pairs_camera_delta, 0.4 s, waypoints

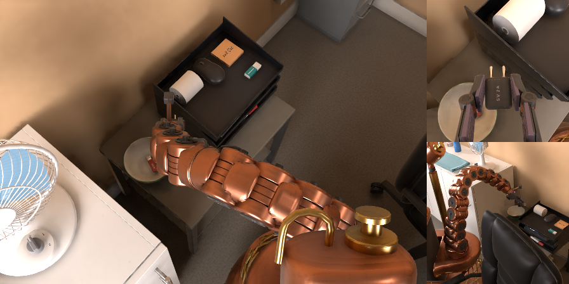R -117 -54 1223, -5 -26 96, 100 -5 4, 35. Camera 1752, 3 -42 -91

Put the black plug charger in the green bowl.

position x=-91 y=+102 z=+63 rotation rx=-1.6 ry=-11.8 rz=-26.0 grip=-11
